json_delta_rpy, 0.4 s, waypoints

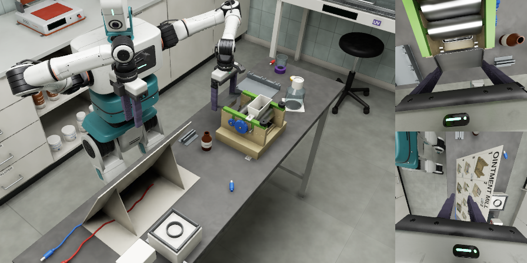R 400 -200 315, 1 0 -100, 100 4 1, 40. L 355 290 114, 0 0 -100, 14 -99 0, 122. Base. Camera 1238 -719 1122, -54 52 -66, 69 72 0

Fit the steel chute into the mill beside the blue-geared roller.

{"right": {"position": {"x": -0.3, "y": -0.3, "z": 0.2}}, "left": {"position": {"x": 9.3, "y": 1.0, "z": 0.6}, "rotation": {"roll": 0.0, "pitch": -0.1, "yaw": 0.2}, "grip": 0.88}}
